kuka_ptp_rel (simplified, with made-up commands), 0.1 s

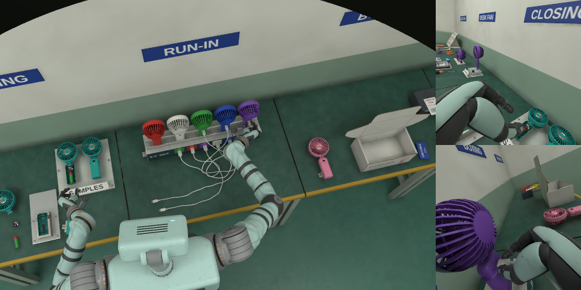R joints 27 45 -31 80 142 80 -35, 589 -460 169, 91 -9 -40, -15 -98 -12, 2, tips 9 30 103, 13 52 106, 5 37 53. L joints -2 33 -9 144 134 108 -100, 402 309 277, 78 -25 -58, -29 -96 1, 11, tips 13 -23 104, 13 -56 106, 5 -36 62. Torso joints 373. Base. Camera -224 -93 1894, 39 -11 -91, -22 -97 2

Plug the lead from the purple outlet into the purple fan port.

R: PTP_REL {A1 -0.01, A2 0.04, A3 -0.01, A4 0.08, A5 0.00, A6 0.06, A7 -0.02}
R: GRIP(3.7)
R: SET_index({index_x -0.1, index_y 1.0, index_z 0.2})
L: GRIP(11.1)
